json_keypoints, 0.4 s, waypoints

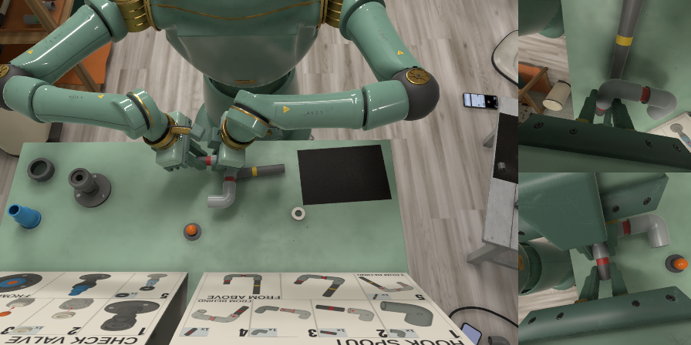R 497 -81 61, 0 41 -91, 100 1 0, 19. L 497 -43 59, -1 -41 -91, 100 0 -1, 26. Base. Camera 893 80 867, -41 -3 -91, -1 100 -3
{"right": {"points": [497.6, -129.9, 170.4, 477.8, -81.0, 60.8, 517.1, -80.7, 60.9]}, "left": {"points": [498.2, 5.6, 168.4, 520.5, -43.3, 58.6, 474.2, -43.3, 58.9]}, "base": [0.0, 0.0, 0.000]}

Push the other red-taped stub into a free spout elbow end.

{"right": {"points": [497.5, -129.9, 170.8, 468.5, -81.3, 61.2, 525.8, -80.9, 61.2]}, "left": {"points": [497.5, 5.1, 168.8, 507.0, -43.5, 59.1, 487.0, -43.6, 59.2]}, "base": [0.1, 0.1, 0.000]}
